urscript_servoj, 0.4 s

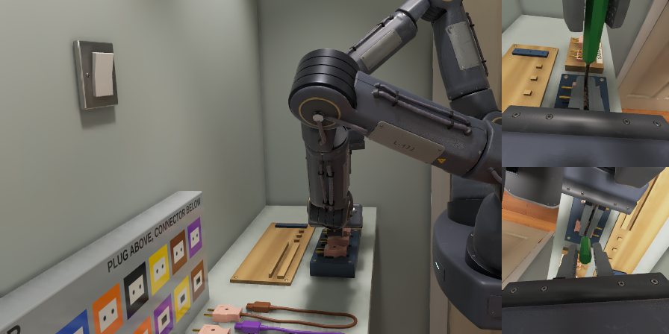R joints -31 19 -13 114 -18 55 -82, 378 -129 160, 0 0 -100, 93 37 0, 24. L joints 6 61 25 115 88 25 9, 378 -125 66, 0 -92 -40, -100 0 0, 4. Torso joints 514. Base. Camera 269 1054 417, 25 -95 -18, -97 -25 -5
servoj([-0.5417, 0.3363, -0.2306, 1.9952, -0.3094, 0.9555, -1.4315]) # right
rq_move(200) # right
servoj([0.1093, 1.0677, 0.4290, 2.0067, 1.5272, 0.4370, 0.1589]) # left
rq_move(246) # left
set_torso([0.514])
set_base([0.000, 0.000, 0.0000])

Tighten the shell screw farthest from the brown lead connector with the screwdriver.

servoj([-0.3767, 0.3259, -0.0343, 2.0003, -0.3851, 0.9695, -2.3349]) # right
servoj([0.1088, 1.0690, 0.4288, 2.0058, 1.5278, 0.4358, 0.1581]) # left
rq_move(242) # left
set_base([0.000, 0.000, 0.0002])
